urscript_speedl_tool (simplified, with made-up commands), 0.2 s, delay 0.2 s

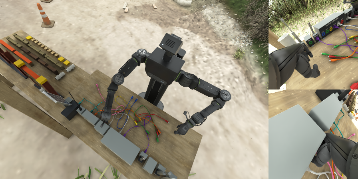R -152 1152 353, 33 93 -16, -77 37 52, 0, tips 14 30 89, 16 44 92, 6 39 52, -8 34 48, -18 34 43. L 427 1011 264, -20 97 16, 62 0 78, 15, tips 14 -20 90, 14 -59 91, 5 -37 62, -8 -34 55, -18 -33 50. Base. Camera 1182, 8 85 52, 100 -9 0

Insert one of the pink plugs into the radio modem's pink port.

right: speedl(in_tool([-0.007, 0.001, 0.002, 0.00, 0.00, 0.00]), a=5)
right: rq_move(255)
right: set_thumb([0.000, 0.000, 0.000])
right: set_index([0.001, -0.001, -0.005])
right: set_middle([0.000, 0.000, 0.000])
right: set_ring([0.001, 0.004, -0.005])
right: set_little([-0.003, 0.009, -0.002])
left: speedl(in_tool([-0.001, -0.002, 0.001, 0.00, 0.00, 0.00]), a=5)
left: rq_move(206)
left: set_thumb([0.000, 0.000, 0.000])
left: set_index([0.000, 0.000, 0.000])
left: set_middle([0.000, 0.000, 0.000])
left: set_ring([0.000, 0.000, 0.000])
left: set_little([0.000, 0.000, 0.000])
set_base([0.000, 0.000, 0.00])
